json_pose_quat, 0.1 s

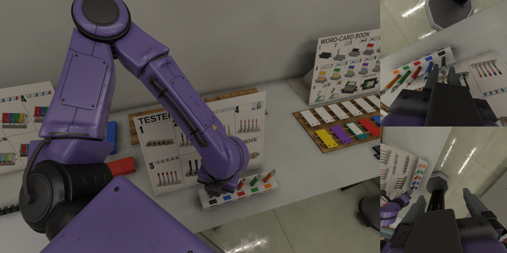R 380 -188 416, 0 0 -100, 0 -100 0, 94. L 288 86 128, 0 0 -100, -30 95 0, 26. Base. Head 36 54. Camera 109 43 671, 47 35 -81, 59 -81 0
{"right": {"position": [0.380, -0.188, 0.416], "rotation": [0.001, -1.000, -0.001, 0.000], "gripper": 0.094}, "left": {"position": [0.288, 0.086, 0.128], "rotation": [0.002, -0.151, 0.988, 0.001], "gripper": 0.026}, "base": [0.000, 0.000, 0.000], "head": [0.629, 0.943]}

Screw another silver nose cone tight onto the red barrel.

{"left": {"position": [0.292, 0.089, 0.158], "rotation": [0.002, -0.171, 0.985, 0.001]}, "head": [0.626, 0.941]}
